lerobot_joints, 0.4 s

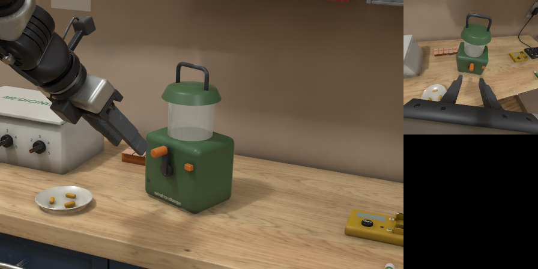R joints 115 24 99 147 64 -23 -75, 430 -171 152, 65 -24 -72, -35 -94 0, 50. Torso joints 160. Camera -443 -627 497, 89 33 -32, 36 -93 4
{"j1.pos": 115.2, "j2.pos": 23.7, "j3.pos": 99.4, "j4.pos": 146.8, "j5.pos": 63.8, "j6.pos": -22.5, "j7.pos": -75.3, "grip.pos": 39, "t1.pos": 160.4}

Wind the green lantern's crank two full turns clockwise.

{"j1.pos": 135.0, "j2.pos": 24.9, "j3.pos": 120.8, "j4.pos": 146.7, "j5.pos": 87.7, "j6.pos": -20.8, "j7.pos": -97.0, "grip.pos": 39, "t1.pos": 160.5}
